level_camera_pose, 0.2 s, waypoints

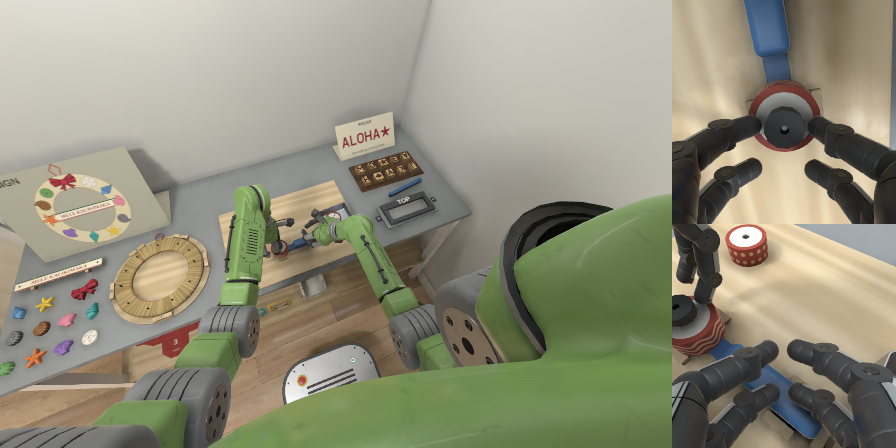R -94 770 442, -63 69 36, 50 0 87, 5, tips 18 -11 146, 18 10 147, -18 11 147, -18 -11 147. L -215 767 387, 0 100 0, 19 0 -98, 33, tips 19 24 147, 18 -24 147, -18 -25 147, -18 24 146. Base. Camera 832, 0 85 53, 100 0 0
R476692360437569536550500587005t500500500i500500500m500500500r500500500 L446692347500600500519500402033t500500500i500500500m500500500r500500500 B500500500

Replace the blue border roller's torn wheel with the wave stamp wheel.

R477693360438570536550500587006r500499501 L446692347500600500517500402012t500495500i500506500m500505500r500495500
